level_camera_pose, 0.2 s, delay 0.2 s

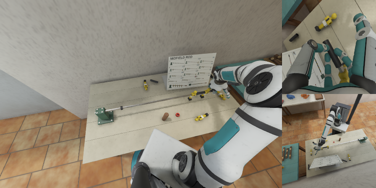R 612 617 449, 50 85 17, -83 53 -17, 19, tips 0 -12 142, 89 -29 145, 16 14 145, -15 13 145, -89 -29 145. Base. Camera 1563, 0 84 55, 100 0 0
R653654362550585517417553483019t500500500i500500500m500500500r500500500l500500500 B500500500

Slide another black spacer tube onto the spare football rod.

R642654360550585517417552483004m493498498r507499498l499500500
